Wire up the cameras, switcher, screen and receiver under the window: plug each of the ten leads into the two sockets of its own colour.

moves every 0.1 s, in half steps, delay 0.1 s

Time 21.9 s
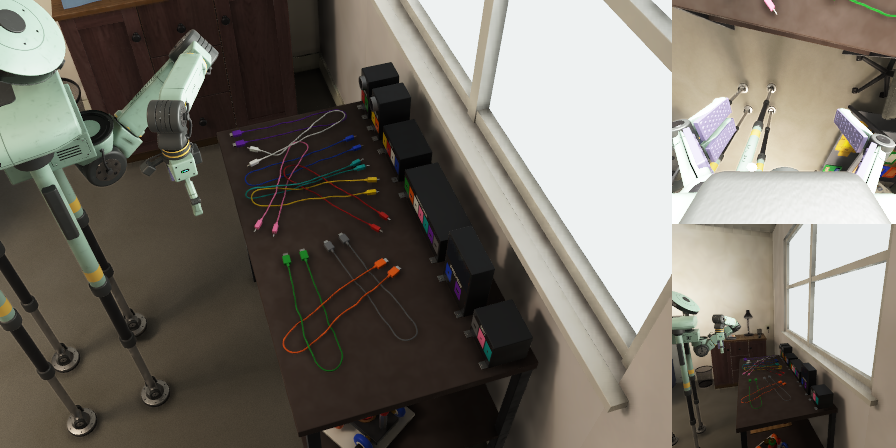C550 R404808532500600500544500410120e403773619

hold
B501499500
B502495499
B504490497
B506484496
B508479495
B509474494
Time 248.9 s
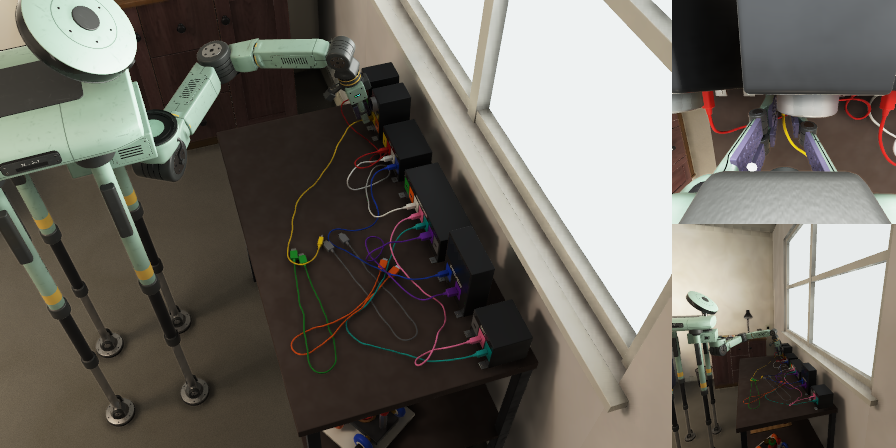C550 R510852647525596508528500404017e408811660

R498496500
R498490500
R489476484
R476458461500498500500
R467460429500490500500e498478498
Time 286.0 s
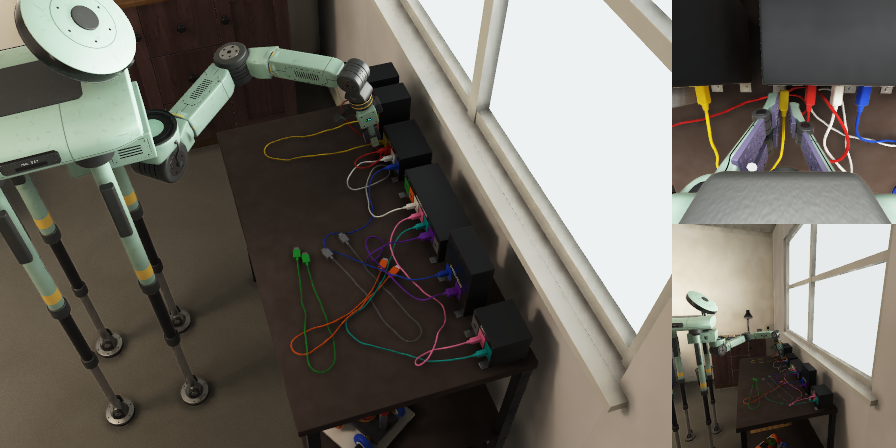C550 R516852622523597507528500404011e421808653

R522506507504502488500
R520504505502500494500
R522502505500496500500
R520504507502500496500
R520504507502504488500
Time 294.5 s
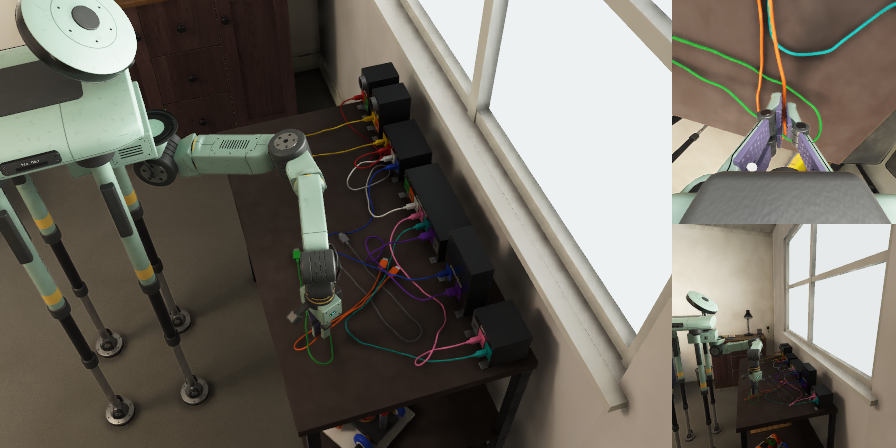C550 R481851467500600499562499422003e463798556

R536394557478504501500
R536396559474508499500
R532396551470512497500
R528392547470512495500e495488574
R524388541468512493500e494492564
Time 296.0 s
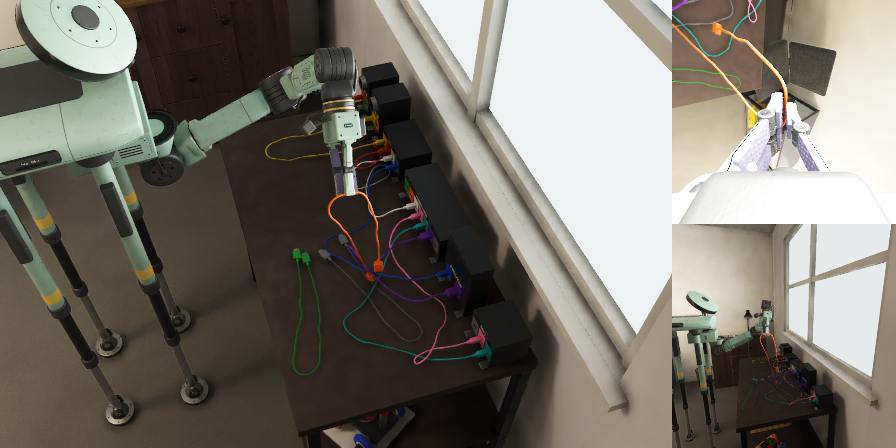C550 R497761495509566425533427440003e458784596

R509390514461502485500
R509406514466502489500
R506422510472500493500
R504446506480498495500
R502466504
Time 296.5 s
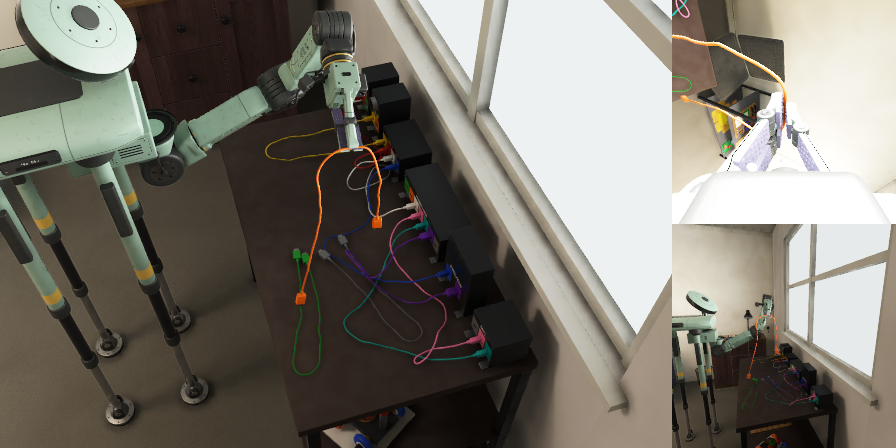C550 R499735499513539409523409465003e457783598

R500484502496500498500
hold
hold
hold
hold
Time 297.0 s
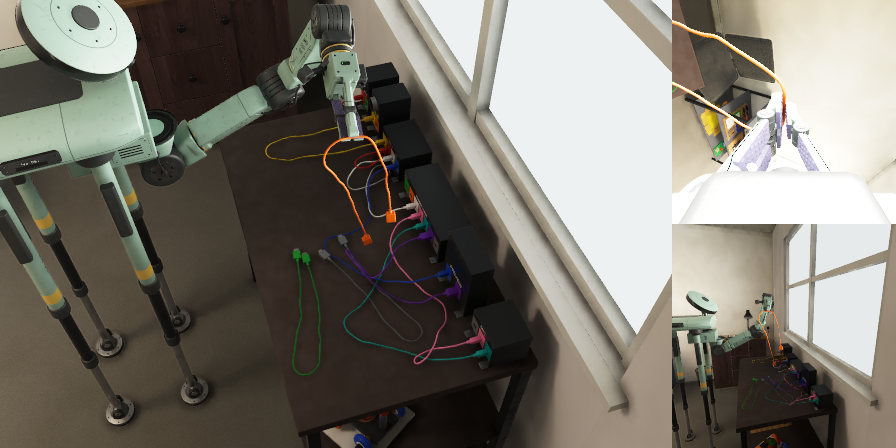C550 R499730500515534407521407469003e457782597

hold
R499502518500498498500
R494504540502496494500
R489508576503494486500
R482510601505492478500e481528577
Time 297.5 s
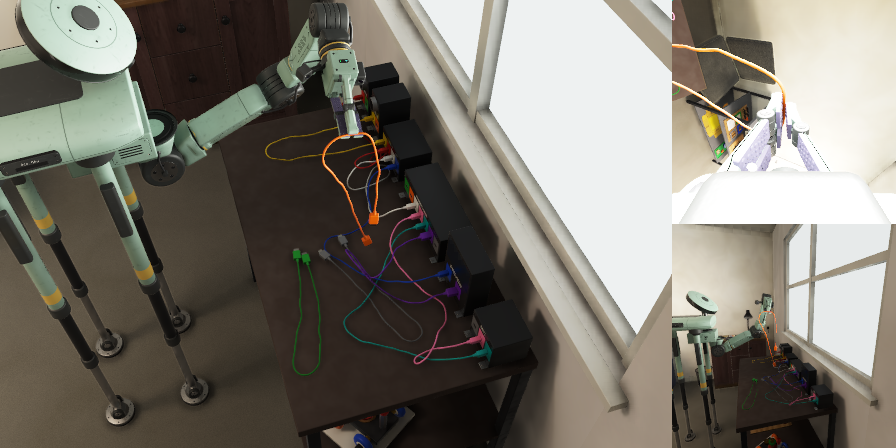C550 R499730503517534407520407469003e456784601

R481512619509492472500e473532585
R479512623513492469500e467526583
R479512623517492467500
R479512623519490465500
R479512623523490465500
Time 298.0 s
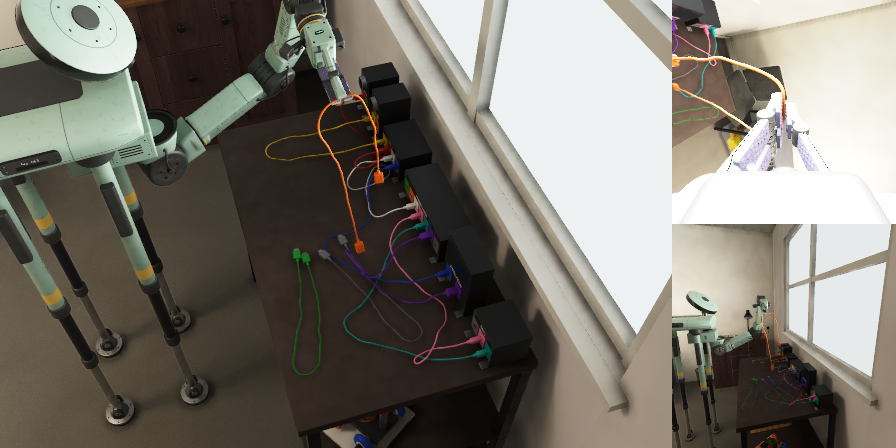C550 R493733534533535413498408462003e449791624

R479512625525490465500
R479512621527490467500
R479512621529488467500
R479512621531488467500e448516550
R479512621533488469500e446514546
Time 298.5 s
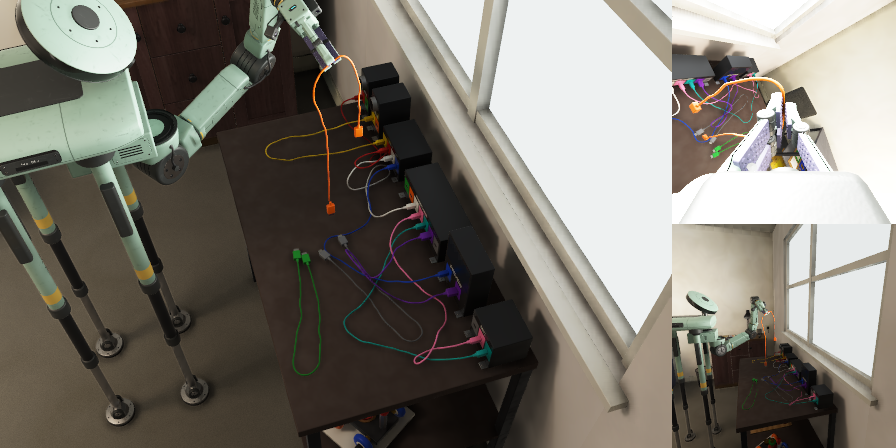C550 R487737567554539425475423441003e434796641

R481512621537488471500e446512542
R479512623539488470500
R479512621539488474500
R481512621537488479500
R481512621541488482500
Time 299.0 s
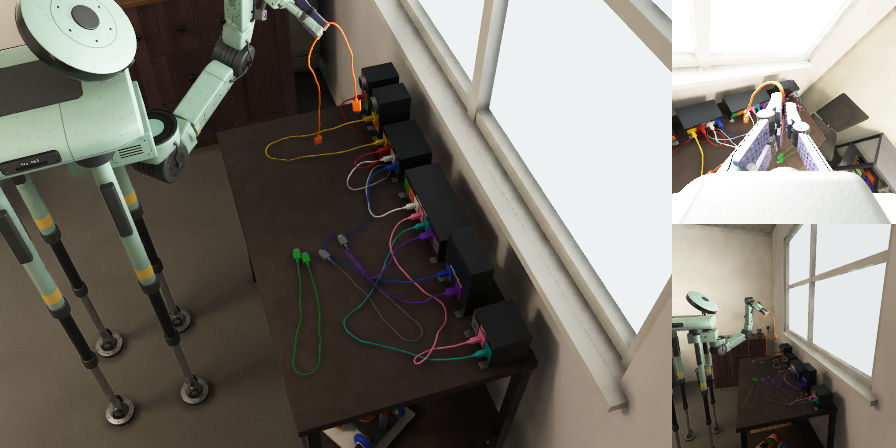C550 R481740599572543446465455418003e419800653

R479514617541490484500e423494531
R472528603540492494500e419498529
R465546579536494503500e411502527
R464564509521500515500e439506518
R466572443507504524500e468508509
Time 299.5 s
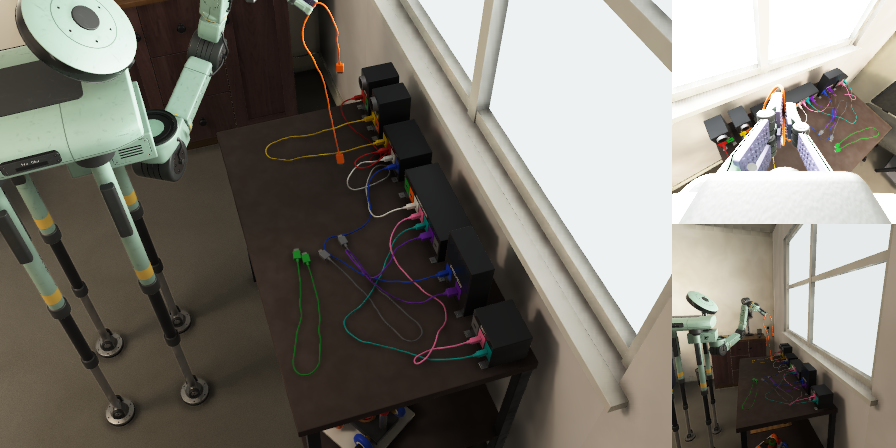C550 R474747627580552468469490405003e400800660

R472572405497508530500e478494503
R474570399493510530500e490492500
R474572397493510532500e508494498
R476572401495510532500
R476576401497508532500
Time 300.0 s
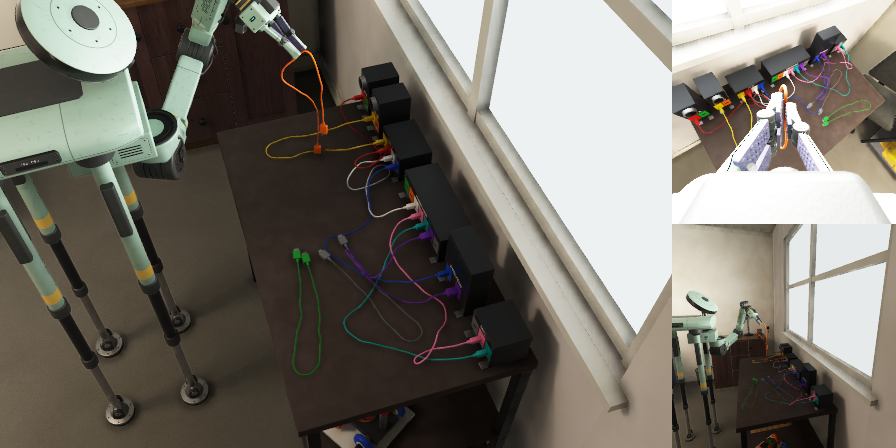C550 R466766606563569464467482407003e394800662

R476580403499508532500
R478586405501506532500
R478586407503506532500
R478586407507506532500
R478588407509506530500e545474476
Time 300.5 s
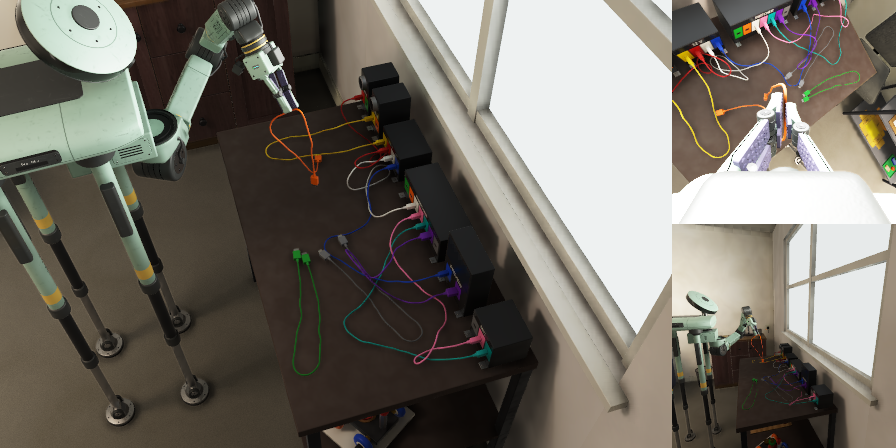C550 R461788581539584462468473409003e403799659

R481586411511504528500
R478588409513502526500
R481590411517502523500e572468455
R481596413521502521500e582468443
R481598417523502517500e581466433
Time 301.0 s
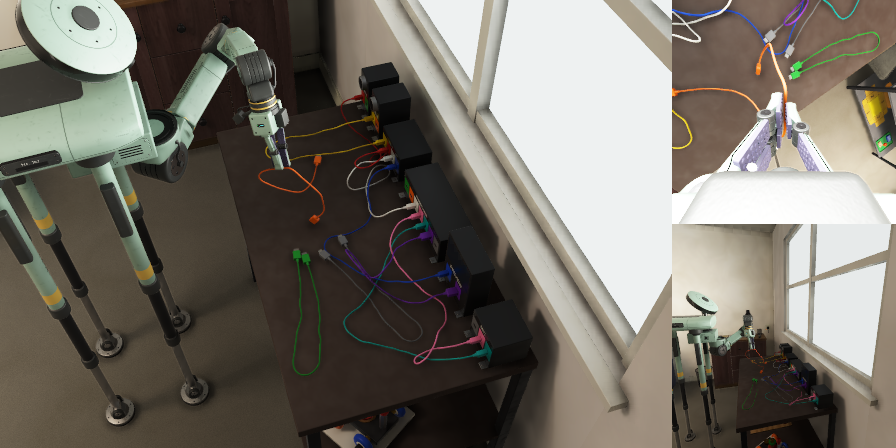C550 R455812556514595472472477407003e418791651

R481600419525500513500e585468421
R483600425522500509500e595496412
R483606425522500509500e596506402
R483606427516500505500e592532404
R481604429512500502500e582542407
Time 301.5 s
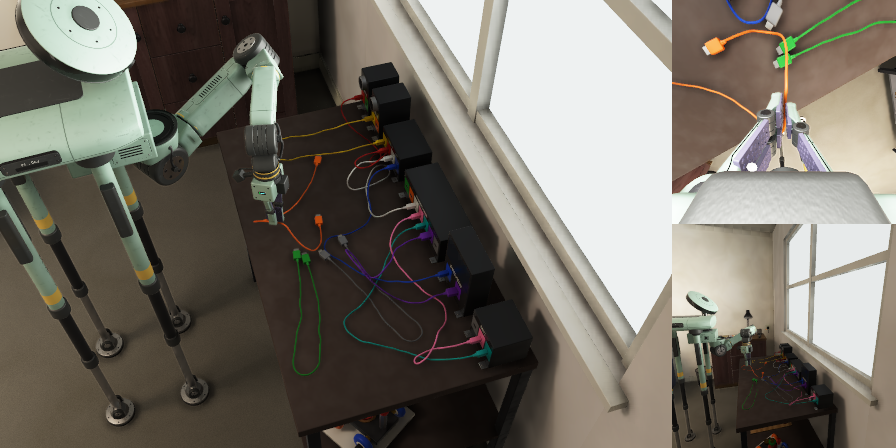C550 R450839535501600494473494404003e442786629

R484592437506500500500e563542424
R488574450e540528442
R491552464e523516463
R495530478e511508480
R498514488e506506492
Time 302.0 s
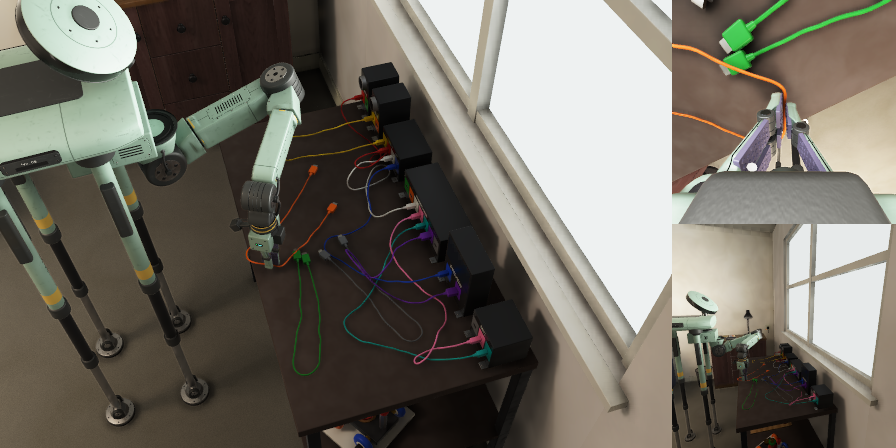C550 R446861521500600501474501404003e457794610

R500504496
hold
hold
hold
R500500500500500500533
hold
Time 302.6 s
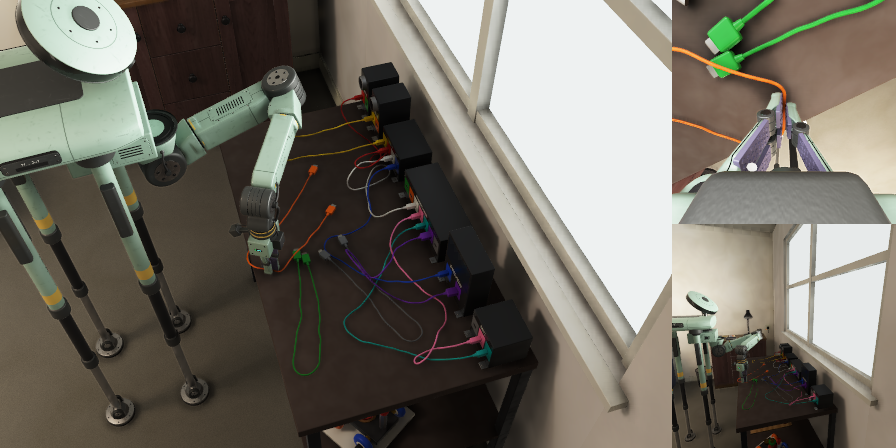C550 R446863519500600500474500404003e458795609

hold
hold
hold
hold
hold
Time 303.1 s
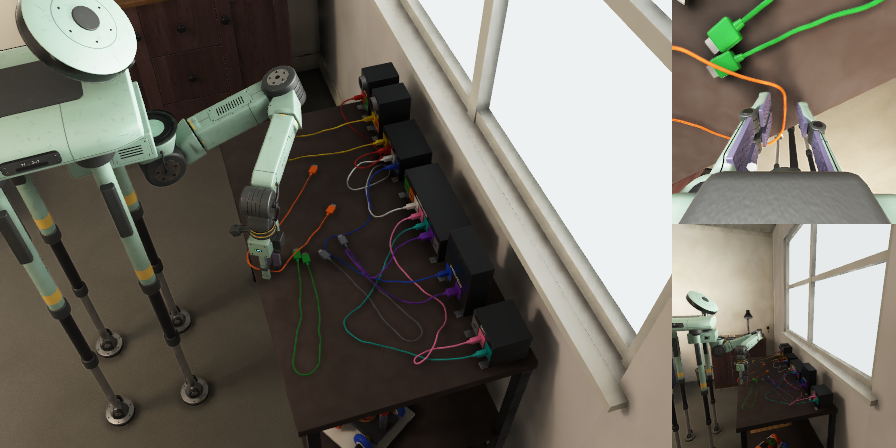C550 R446863519500600500474500404036e458795609

hold
R500496500
R500480500
R502458502
R506430506500494500500
R511414514500484498500
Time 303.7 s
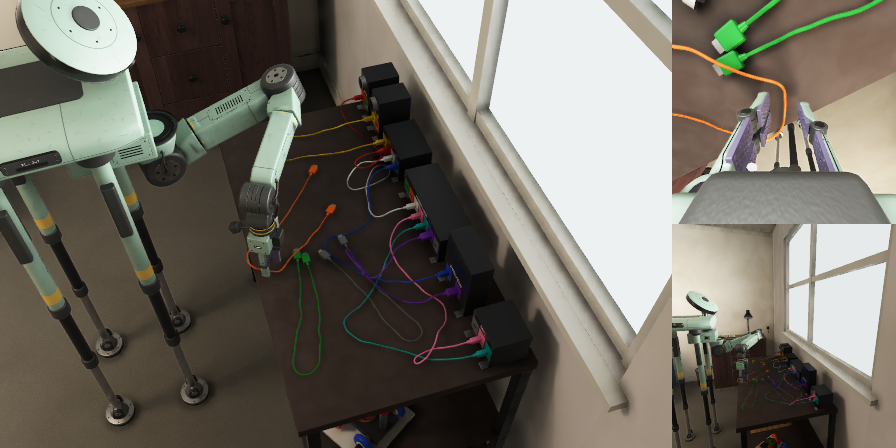C550 R446859519500600500474500404036e457793609

R525432535500466494500
R540468554500450490507e474504555
R549494564500442488500e474518559
R553506568502438488500e466500555
R553508566504436488500e462482546
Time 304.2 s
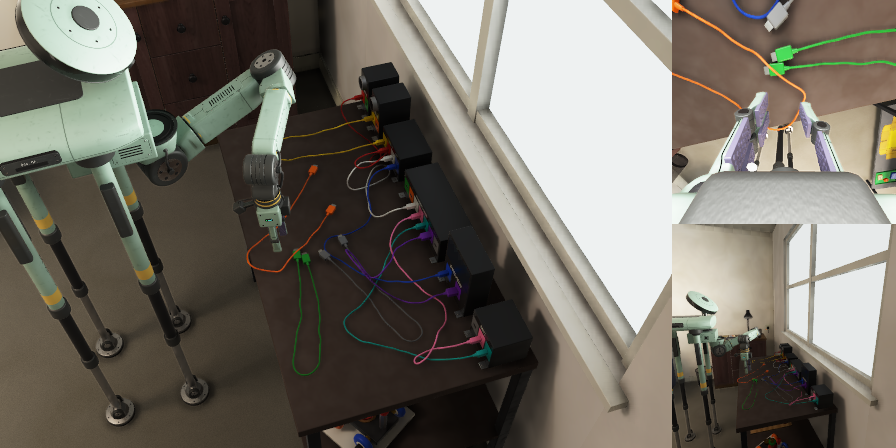C550 R454846530507600500507500400043e450789620

R555508564504438488500
R557508564506438490500
R557506566508438490500e487510523
R559506566510438490500e495518518
R559508564510442492500
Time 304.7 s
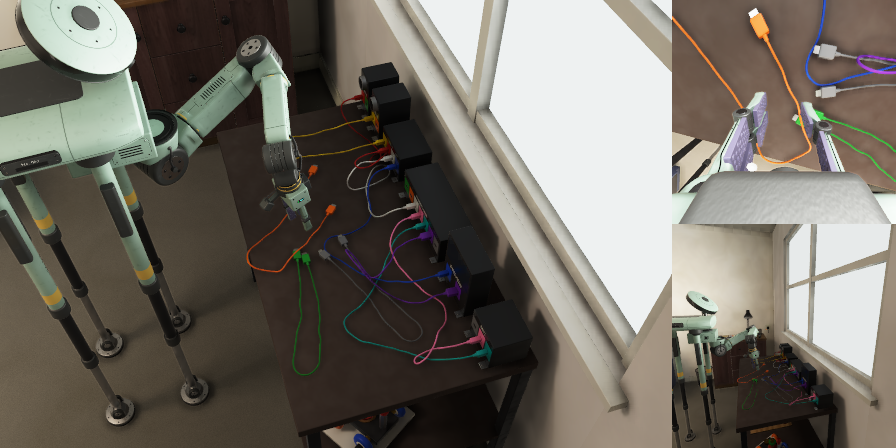C550 R468847548514598511561500421043e442787630

R559508566508448492500
R552506562506462494500
R540504548504478498500
R525502531
R511502516502500498500
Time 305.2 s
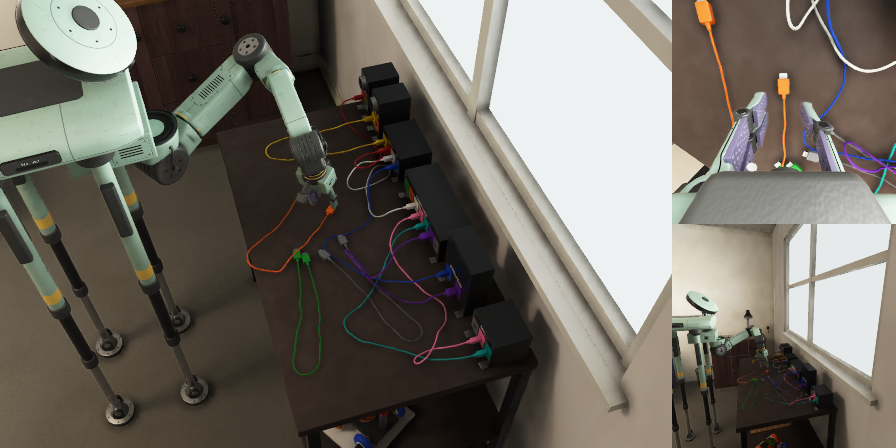C550 R482849564512597522587500451043e439787633

hold
hold
R500500498500500500500
hold
hold
R498506500496498502488
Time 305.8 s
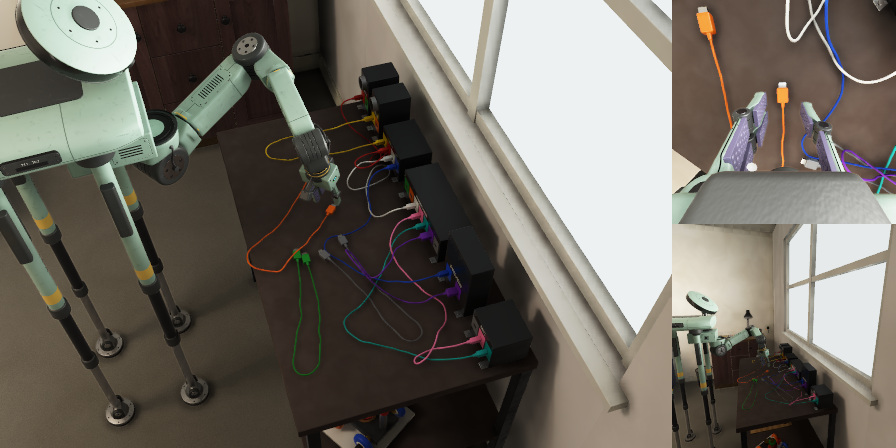C550 R484849566513597523587500451043e438787634

R498516500490498504500
R500532502484496509500
R500544502482496511500
R500550500486498509500
R500546500
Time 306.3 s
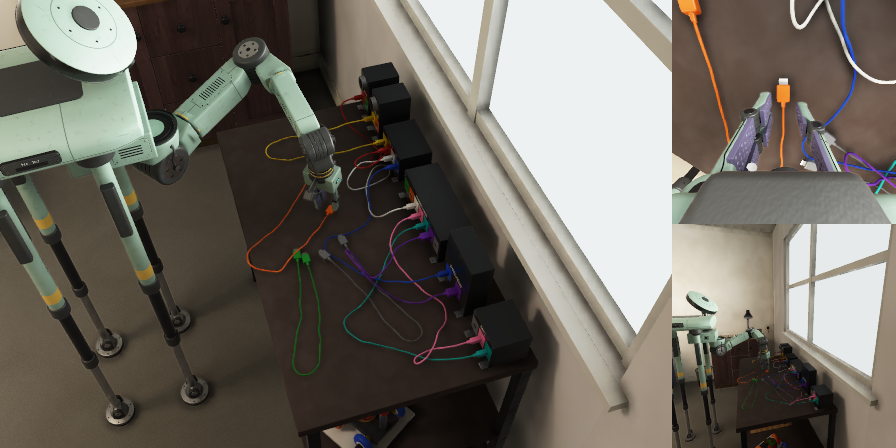C550 R483857566506599512589500454031e437794638

R500532500
R498520500
R500510500
hold
hold
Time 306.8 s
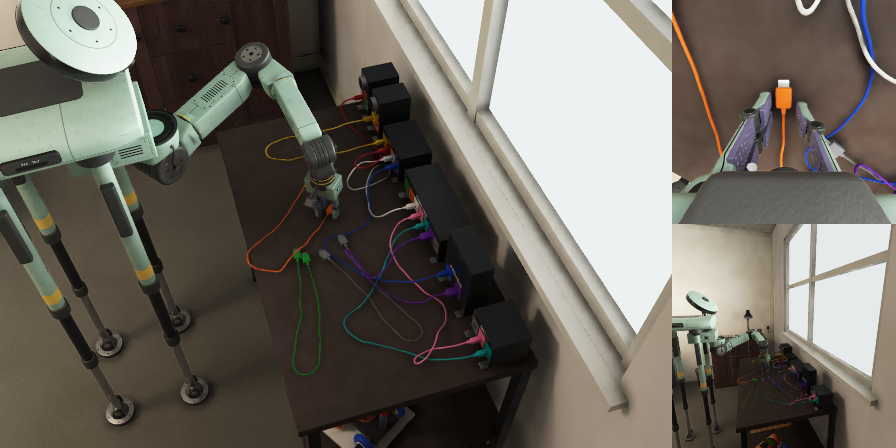C550 R483863566505599511589500454031e438798639

R500500500500500500469
hold
hold
hold
hold
hold
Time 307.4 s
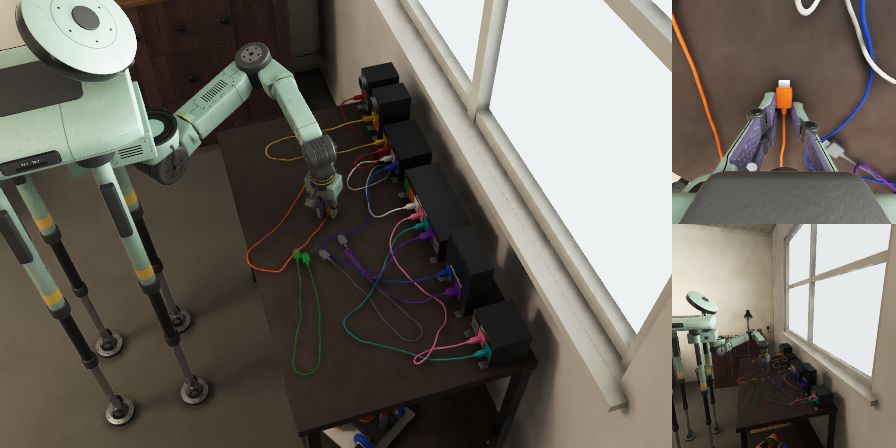C550 R483863566505599511589500454020e438798639

hold
hold
hold
hold
R500480500
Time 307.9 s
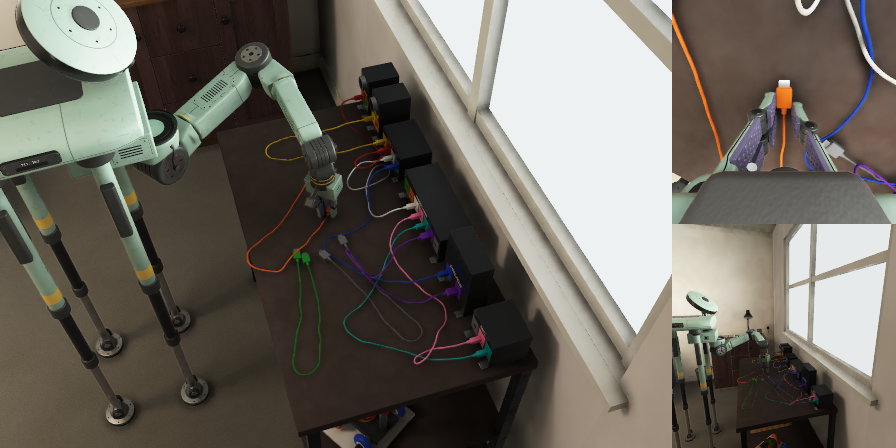C550 R483863566505599511589500454019e438798639

R502458500500502500500
R512430502500512500500
R528416501500526500500
R554434500500542500500
R576462499500554500500
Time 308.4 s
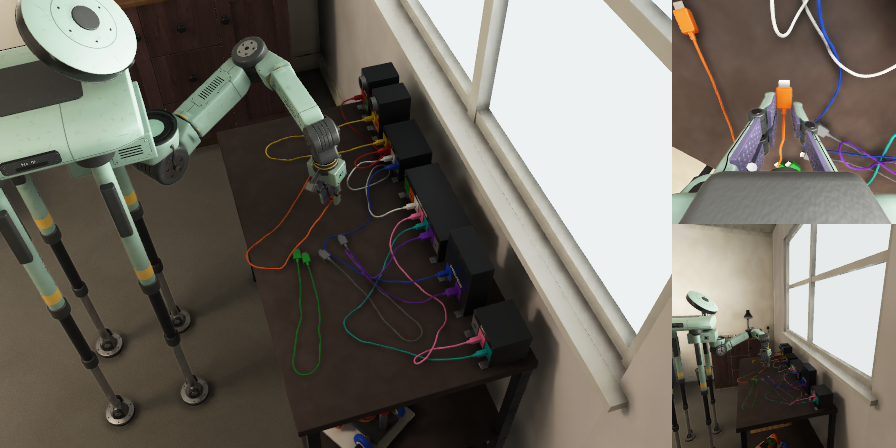C550 R488848566507599510582500442019e437793638

R590486501498560500500
R596498500498560500500
R596510502500558500500
R596518504500556498500
R596526508500540498500
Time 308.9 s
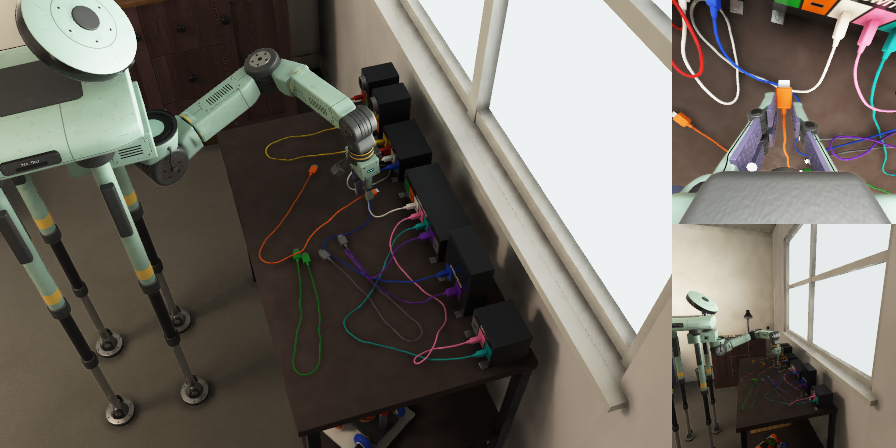C550 R512846566509600504541500409019e445797631

R584532509500518498500
R560530508500506498500
R536526507
R516514503
hold
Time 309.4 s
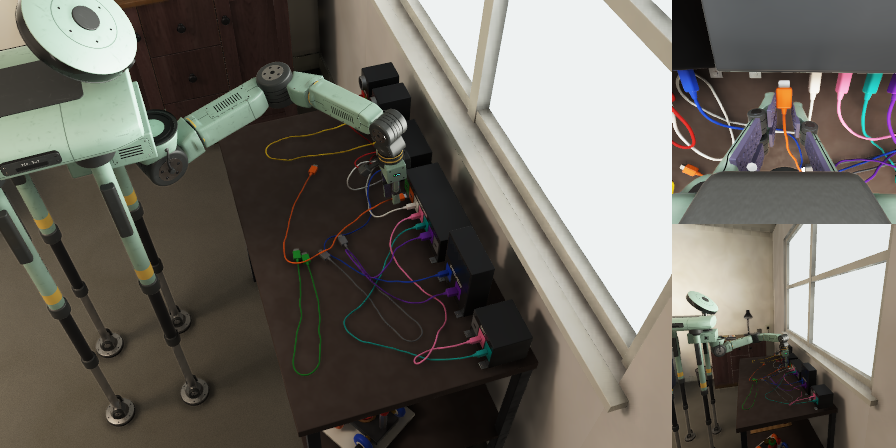C550 R528853569510600502528499404019e452803623

hold
hold
hold
R508498502498500506500
R516496503498500510500
R518498503498500508500
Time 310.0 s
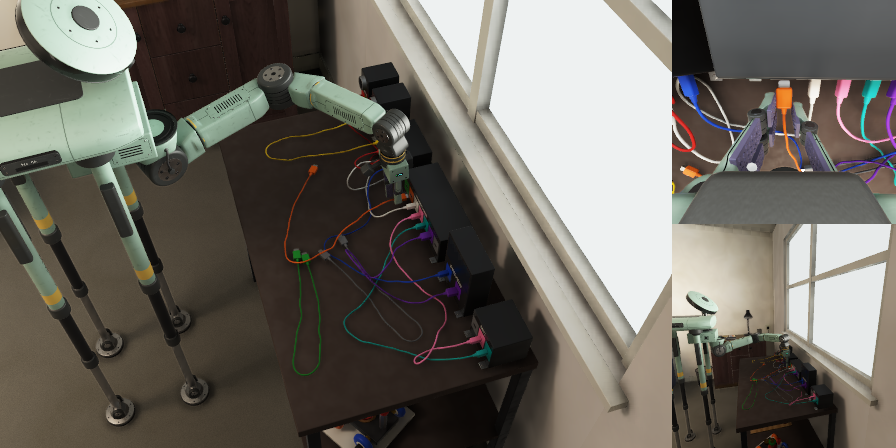C550 R529853569507600501528499404019e453803622

R516500503
R514502505500500498500
R516504505502500494500
R520506507502502490500
R524506509500502488500
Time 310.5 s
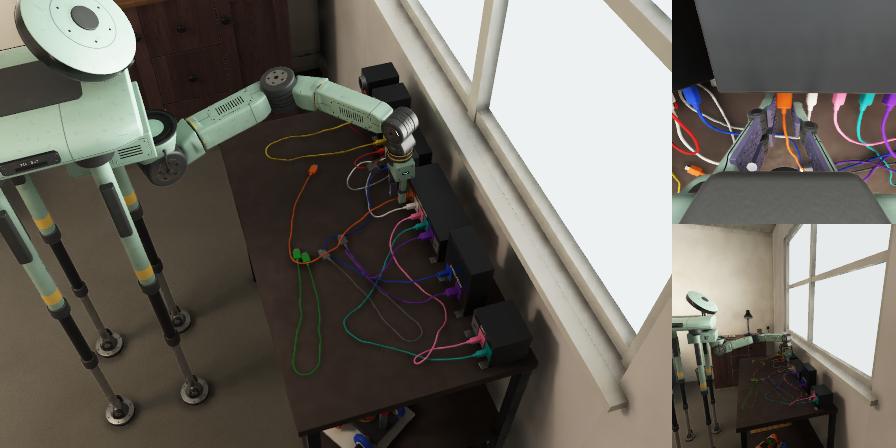C550 R532852569505600501527500404019e455804619

R526504507502498494500
R522504505504496500500
R522504507502500494500
R520506509497504486500
R520506509500502488500
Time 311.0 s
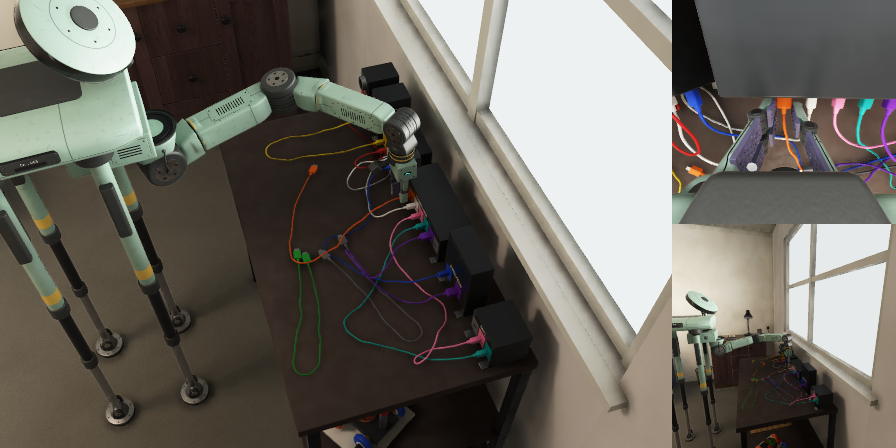C550 R533853569505600502528500404019e456803617

R522504507502500494500
hold
hold
R508502504500500496500
R498500500500500498500
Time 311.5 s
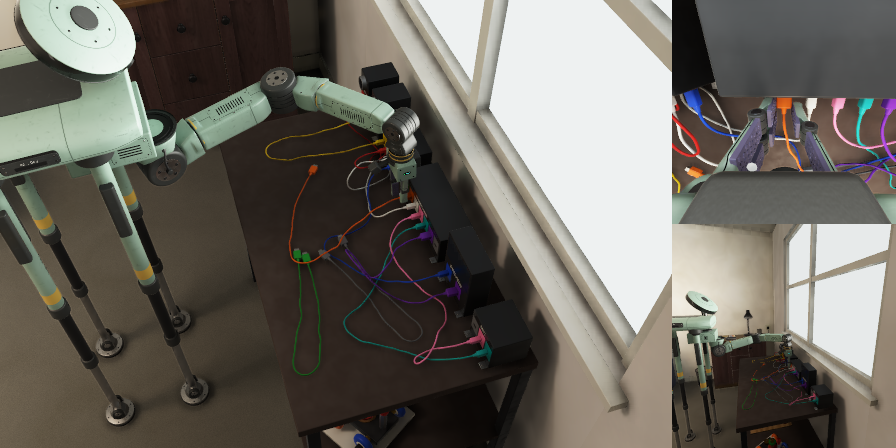C550 R533853569505600502528500404019e455803618

R496500500
R496500500500500500500
hold
hold
R500500500500500500500
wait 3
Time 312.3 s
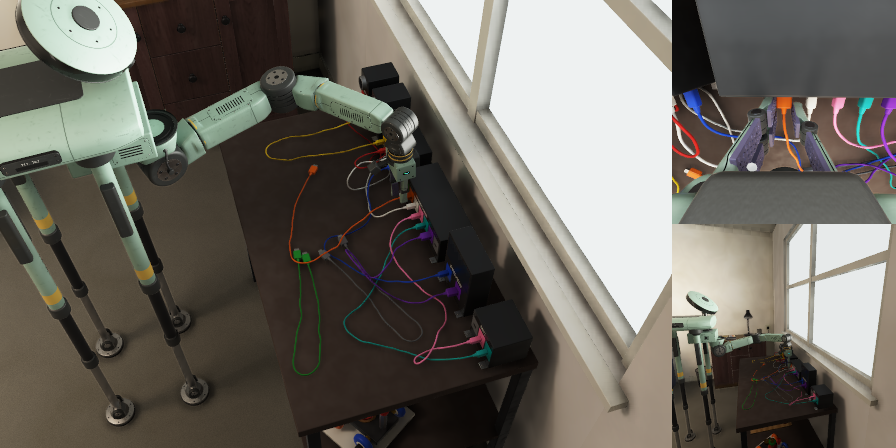C550 R533853569506600501528500404019e455803619

R498500500500500500510
R498500500500500500506
hold
hold
R500496500
R498490500500500502500
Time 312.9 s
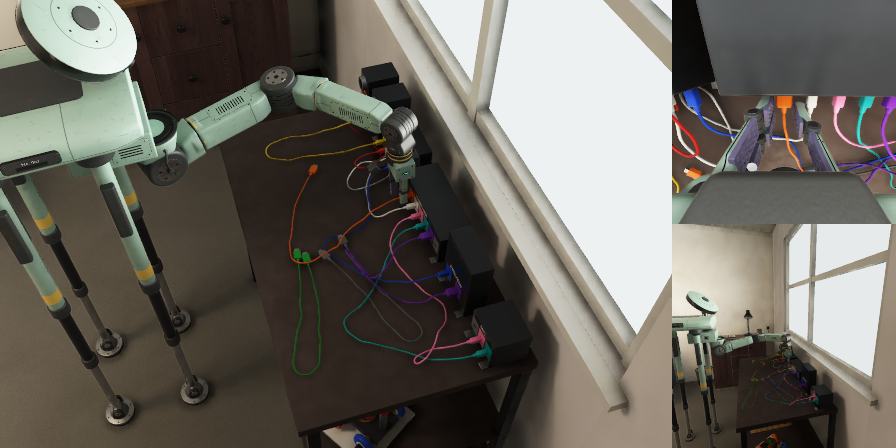C550 R532853569506600502528500404025e455803619

R486478505500498502500
R461462520500494500500
R433458535502486498500
R414476547504468494500
R402498554504454492519
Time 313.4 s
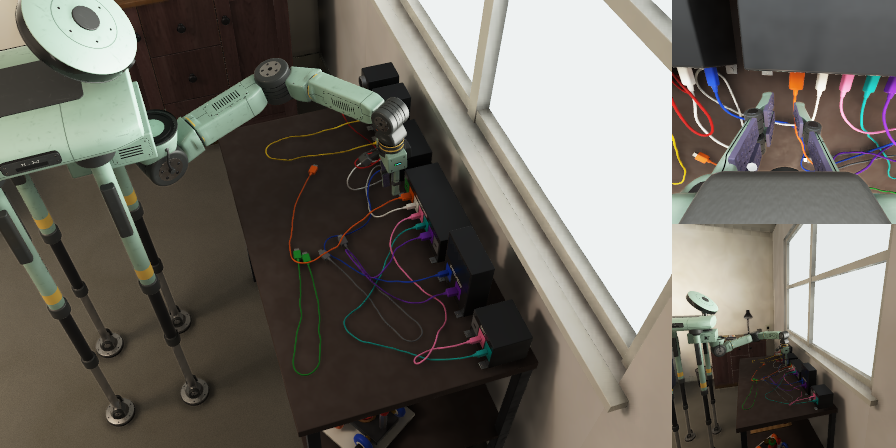C550 R525846573507600502532500405025e450799625

R398510556504446492500
R400510554506444492500
R402510554508444494500
R402510556508444494500
R402510558508444494500
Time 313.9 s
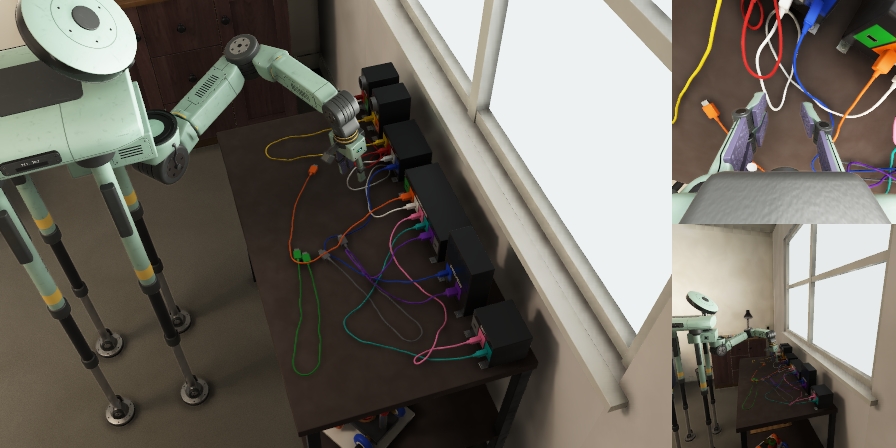C550 R499847587512598512571500430044e429794645

R408508556508450496500
R412508553508456498500
R428508545506468500500
R447506534504482502500
R469502519
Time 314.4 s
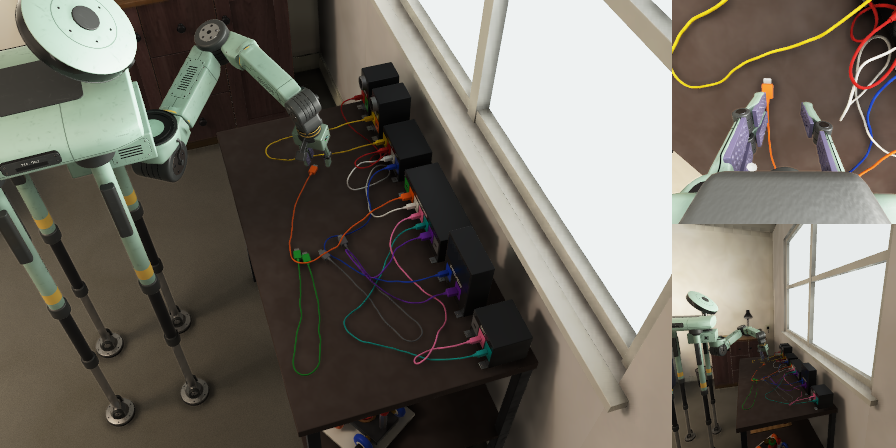C550 R475849601510597524594499465044e409790654

R486502509
hold
R500500500
R500500500
hold
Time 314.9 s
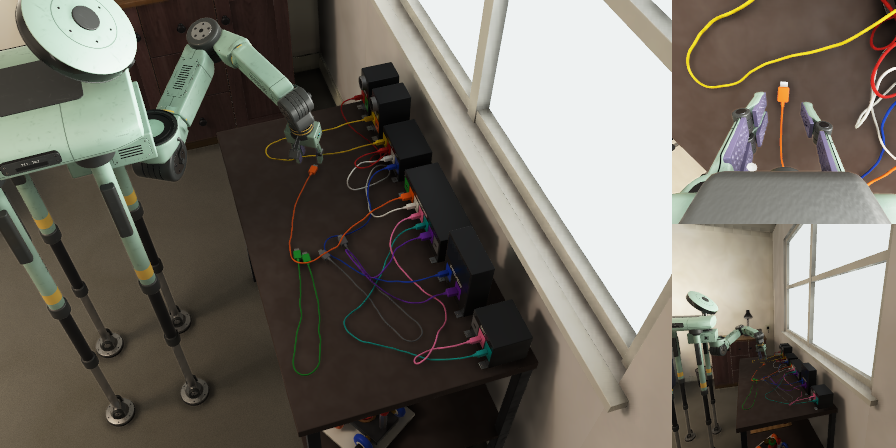C550 R471849603508597524595500467044e405789655

hold
R500520500500506500487
R498542502500510500500
R498554502500508500500
R498552502500506500500
R500540500e504526506
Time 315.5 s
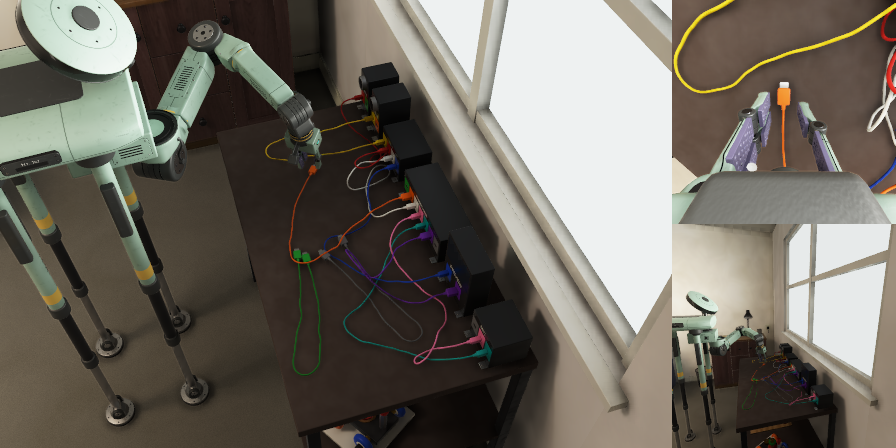C550 R471857604509597524593500463031e406793657

R500524500
R500512500
hold
R500500500
R500500500500500500469
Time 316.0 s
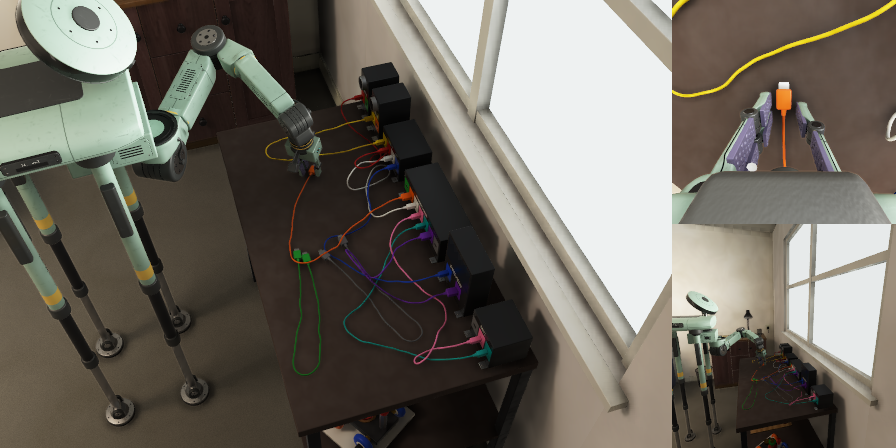C550 R471863604510597524592500461031e406797658

hold
hold
hold
hold
hold
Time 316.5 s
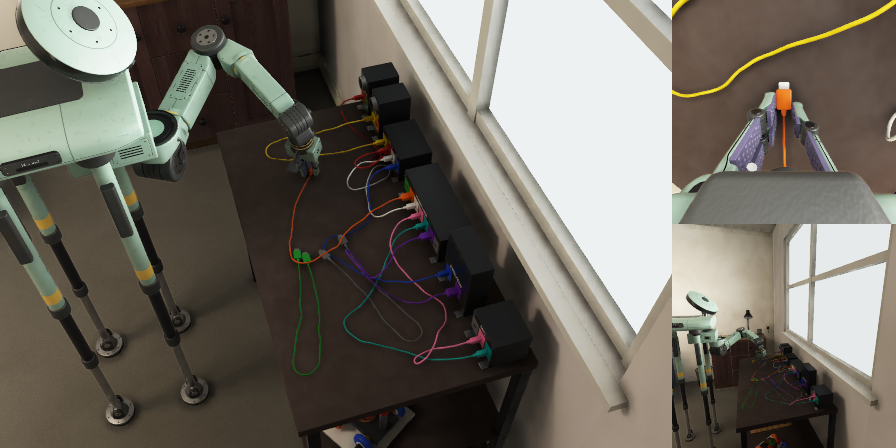C550 R471863604510597524592500461019e406797658

hold
hold
hold
hold
R500480500
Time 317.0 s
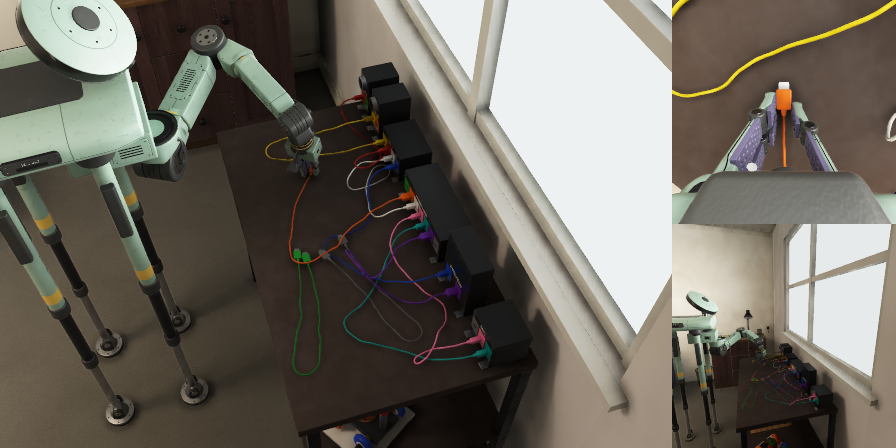C550 R471863604510597524592500461018e406797658

R502456502500502500500
R513430516500516500500
R527420533500532500500
R546436554498546500500
R563464568500558502500
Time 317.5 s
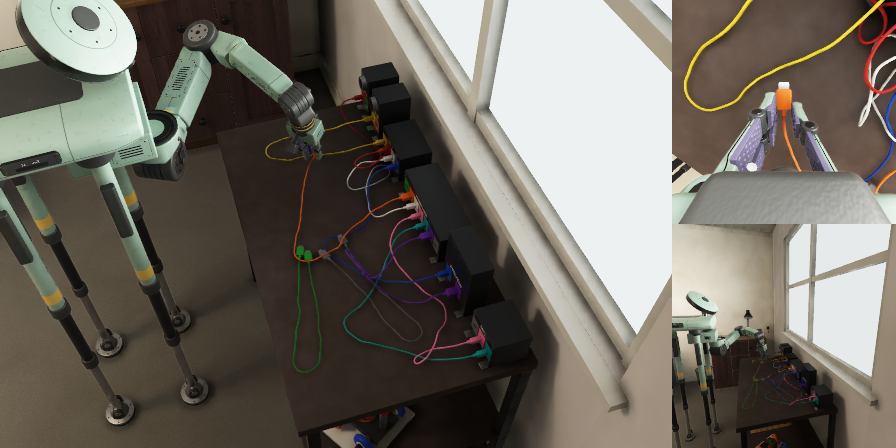C550 R475848609514597522585500447018e402793657

R569490575500562502500
R573500579500566500500
R573506579500564498500
R577512579502560498500
R579522565502542500500
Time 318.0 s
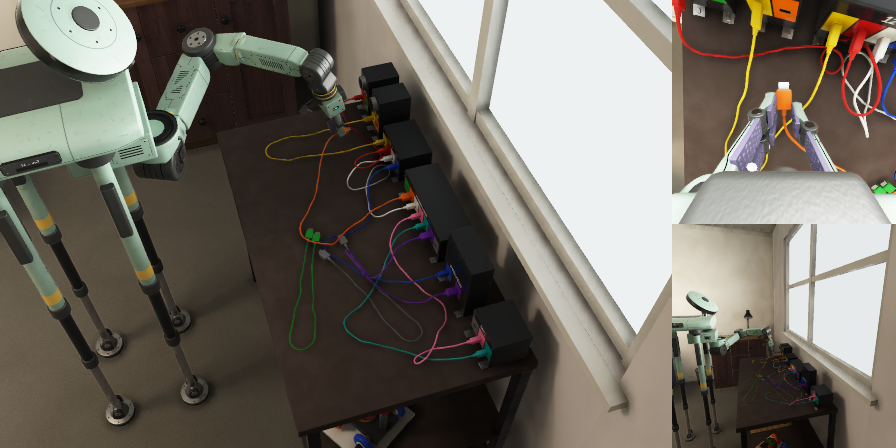C550 R494846629521597510543500410018e399801661

R578530549502522500500
R559532530502508498500
R535524515
R514512503
hold
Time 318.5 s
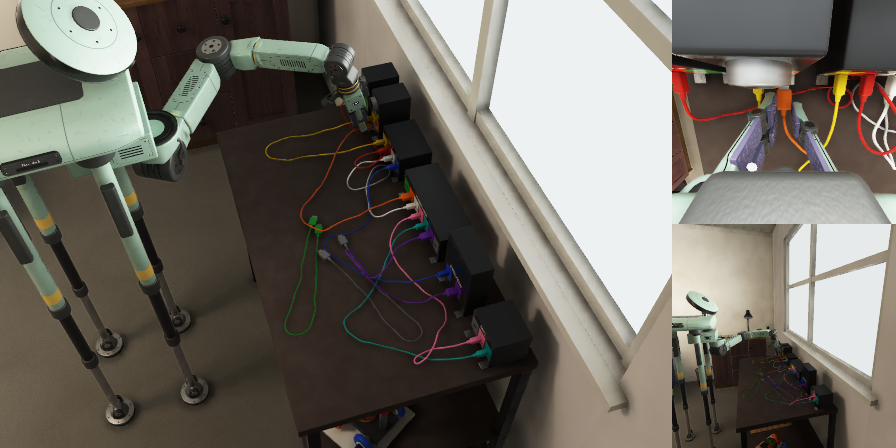C550 R508852639523597507528500404018e408807659

hold
R500500500
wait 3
R508500500
R516500501
R518500503
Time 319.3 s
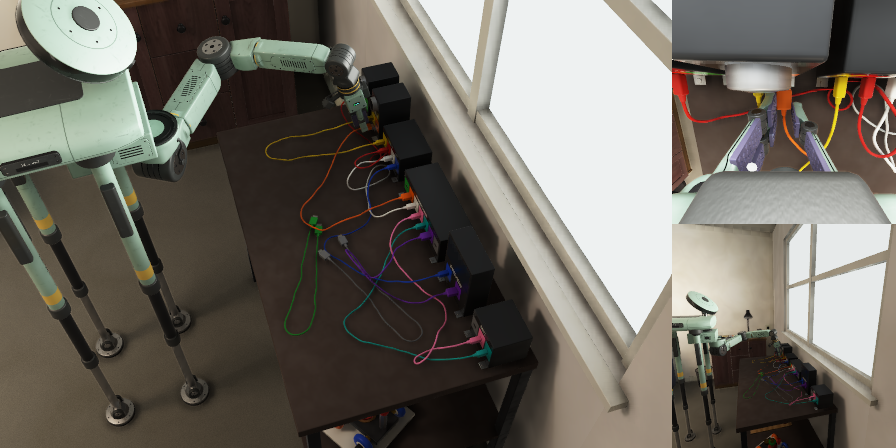C550 R509852639523597507529500404018e409807659

R516500503
R514500503502500498500
R518502505502500494500
R522502507502502488500
R524504509501502486500
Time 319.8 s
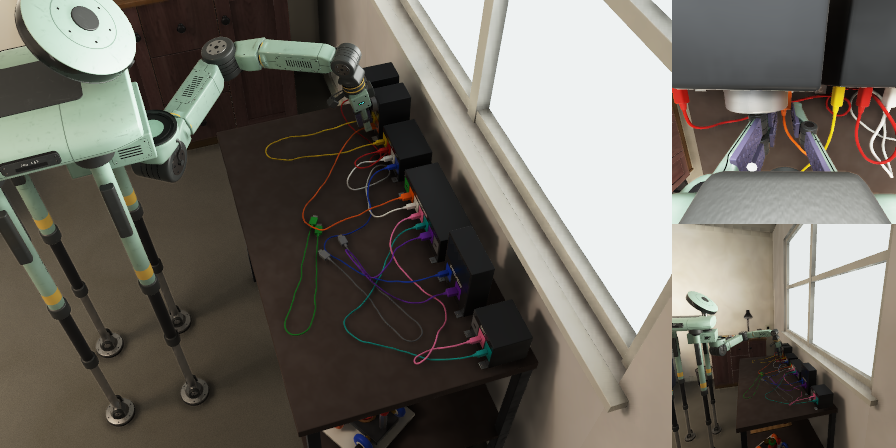C550 R512852639522597507528501404018e412807657

R518506507502500496500
R518502503504498502500
R502504500500500500500
hold
hold
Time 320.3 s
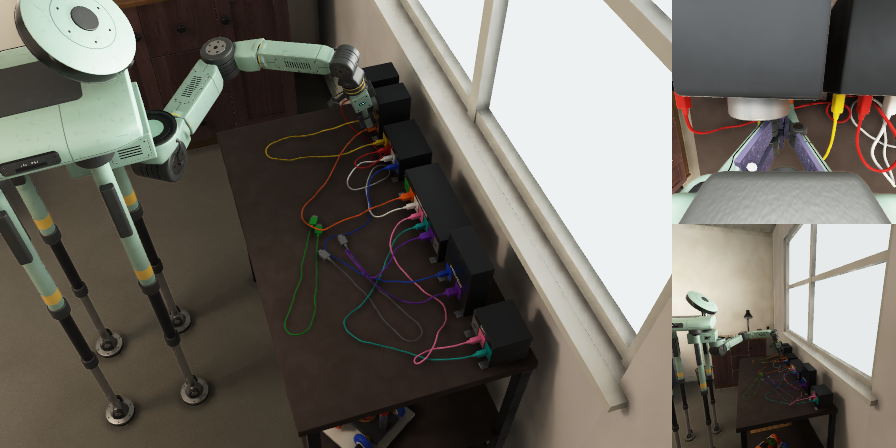C550 R513853640527596509529500404000e410807658

hold
hold
hold
R514498503
R522498505502502500500
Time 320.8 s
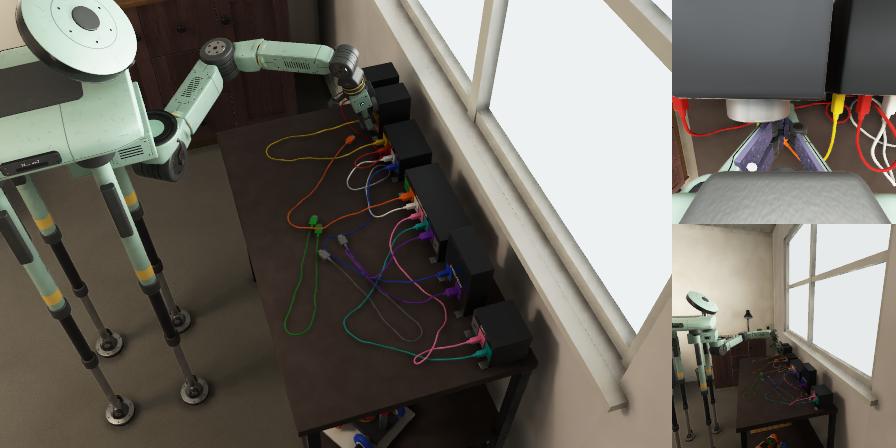C550 R513853640527596508529500404000e411808658

R524498505
hold
hold
R522496505500498500500
R522496505500496500500
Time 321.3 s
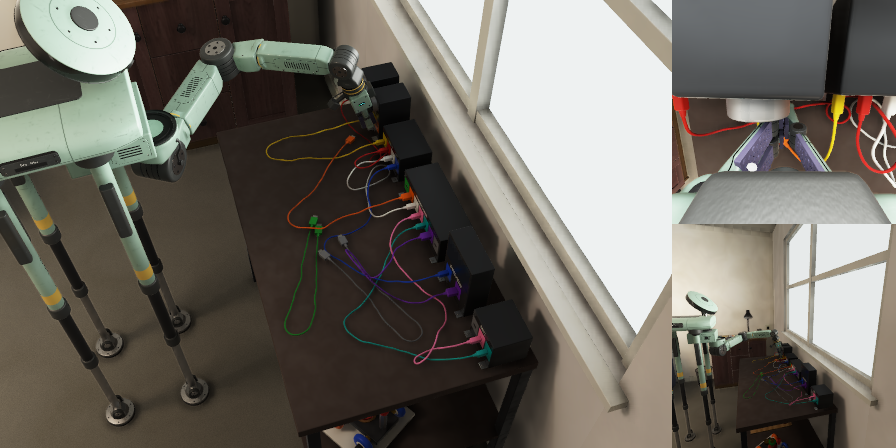C550 R513853640528596509529500404000e411808658

R522498505498502496500
R520498507496508492500
R520498505498506494500
R522498505502500498500
hold
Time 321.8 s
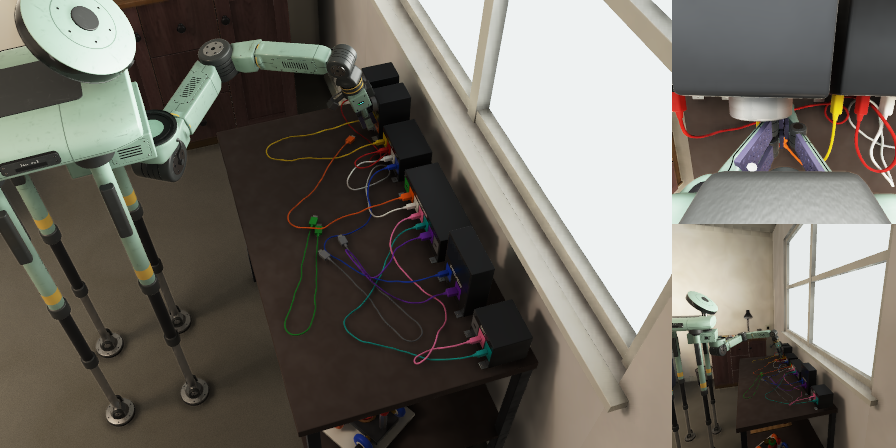C550 R514853640530595506529497404000e409809659

hold
R520500505500502490500
R520500505497500484500
R522498503500496492500
R522496503506494502500
